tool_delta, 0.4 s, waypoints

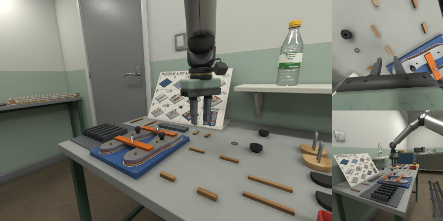R 100 131 449, 0 100 -1, -92 0 -40, 34. Base. Camera 222, -1 22 98, 100 3 0

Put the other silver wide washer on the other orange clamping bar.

R509378511500499553500 B500500500
